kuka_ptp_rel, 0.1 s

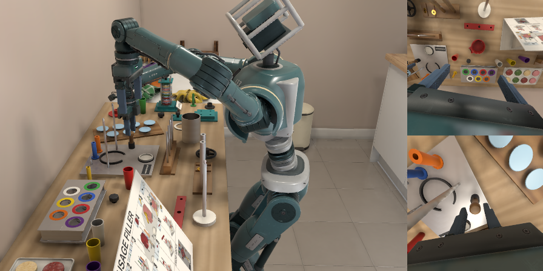R joints 96 8 -108 56 -75 79 49, 579 -60 96, -1 0 -100, -7 -100 0, 38. L joints -21 129 44 92 -52 103 -152, 401 338 389, 0 0 -100, 0 100 0, 110. Torso joints 407. Base. Camera -48 1399 826, 19 -88 -43, -98 -21 1

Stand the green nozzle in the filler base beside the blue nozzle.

R: PTP_REL {A1 1.88, A2 0.00, A3 0.91, A4 -0.29, A5 0.84, A6 2.14, A7 -0.24}
